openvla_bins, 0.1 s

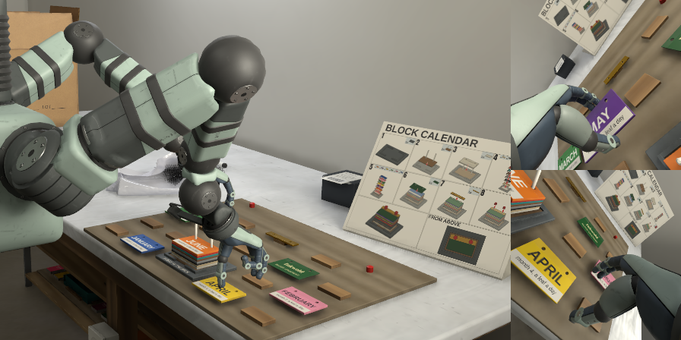R -29 196 1244, -3 97 25, 79 -13 60, 66, tips 12 0 104, 20 78 105, 6 79 105, -8 34 55. L -91 86 1542, -2 97 26, -79 14 -60, 54, tips 13 -5 104, 20 -72 105, 5 -72 105, -8 -35 50. Base. Camera 566, 4 -97 -25

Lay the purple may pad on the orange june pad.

128 128 128 128 128 128 209 128 128 128 128 128 128 128 128 128 128 128 128 121 130 113 128 128 128 125 128 128 128 128 128 128 128 128 128 128 128 128 128 128 128
